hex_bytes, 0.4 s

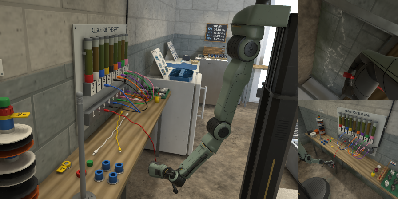R 101 863 1286, 13 23 97, -99 13 10, 0, tips 22 40 128, 25 67 130, 8 52 81, -13 49 72. Camera 1400, 2 31 95, 100 -5 0

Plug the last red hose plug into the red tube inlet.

6CD7466C08458EF8AAFFF80B8277F58017DA7E980180D7DA80080B7DA
